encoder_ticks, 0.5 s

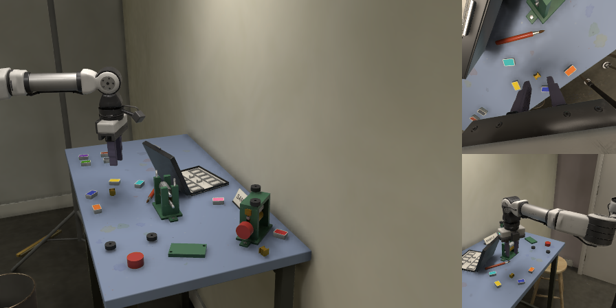R joints -76 102 88 100 78 89 16, 703 221 121, 0 0 -100, -63 -78 0, 32. Torso joints 604. Base. Camera 304 -1002 603, 51 79 -35, 84 -54 0
1181,3208,3055,3181,2936,3065,2225,32,604,0,0,2048

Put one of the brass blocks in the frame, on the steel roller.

1151,3179,3114,3193,2974,3015,2038,32,604,0,0,2048
